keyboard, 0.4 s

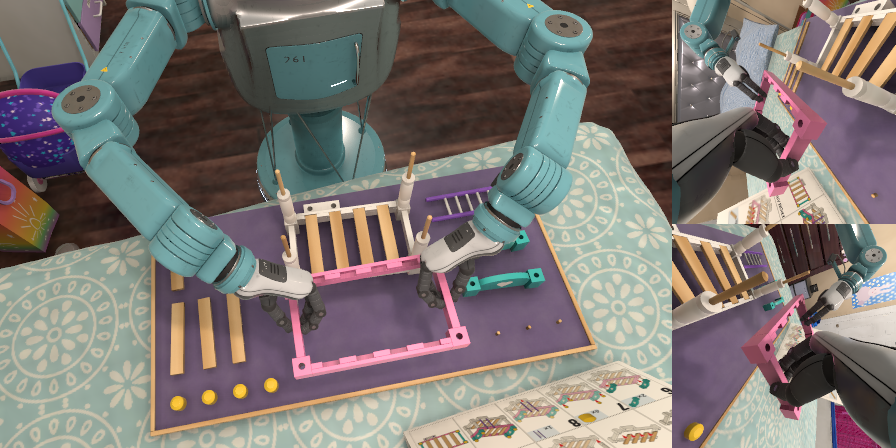R -83 677 171, 8 88 -46, 98 0 17, 7, tips 15 36 124, 24 58 125, 6 58 125. L 147 677 212, 8 88 -46, 98 0 17, 7, tips 16 -35 124, 24 -58 125, 6 -57 125. Base. Camera 876, -3 89 45, 100 3 0

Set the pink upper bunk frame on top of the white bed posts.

R> a7 r64 w42 x6 L> a6 r64 w40 x7 thumb 0 2 0 middle 1 -1 1
